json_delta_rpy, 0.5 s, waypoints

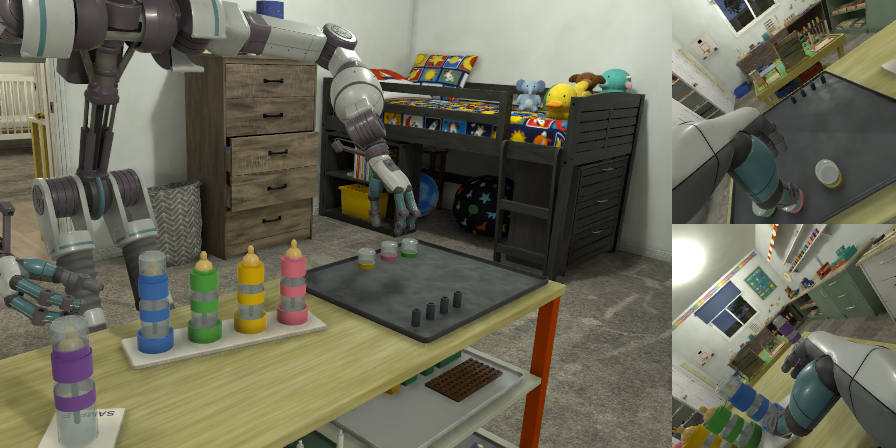R 495 -307 103, 65 72 -25, 74 -67 0, 73, tips 21 11 153, 30 105 155, 6 104 154. L 545 444 110, 0 0 -100, -100 5 0, 59, tips 21 -18 153, 30 -97 154, 6 -97 155. Base. Camera 1442 -705 509, -66 70 -27, 72 69 4

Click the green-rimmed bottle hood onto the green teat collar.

{"right": {"position": {"x": 0.2, "y": 0.3, "z": 0.0}, "thumb": {"thumb_x": -0.2, "thumb_y": -0.4, "thumb_z": 0.5}, "index": {"index_x": 0.3, "index_y": 0.5, "index_z": 0.0}, "middle": {"middle_x": 0.0, "middle_y": 0.4, "middle_z": 0.0}}, "left": {"position": {"x": -3.1, "y": 91.6, "z": -29.7}, "rotation": {"roll": 0.2, "pitch": 0.2, "yaw": 3.8}, "thumb": {"thumb_x": -0.2, "thumb_y": 0.9, "thumb_z": 0.2}, "middle": {"middle_x": 0.0, "middle_y": -0.4, "middle_z": 0.0}}}
